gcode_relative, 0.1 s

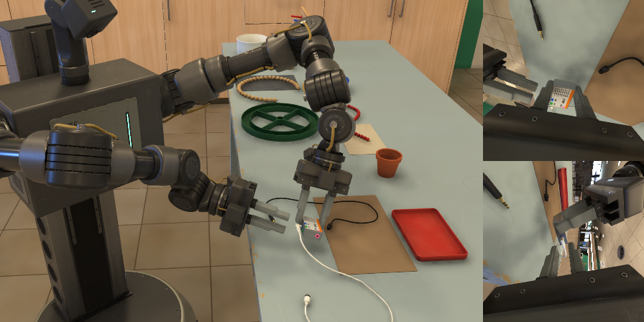R 557 186 67, 81 54 -21, 6 28 96, 20. L 579 252 53, 13 -45 -89, 65 71 -26, 39. Camera 1147 -435 696, -66 57 -49, 65 76 0

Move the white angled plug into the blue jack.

T1 G91 G1 X-6.2 Y-5.8 Z5.8
T2 G91 G1 X0.0 Y0.0 Z0.0 A0.0 B0.0 C0.0 S0.0
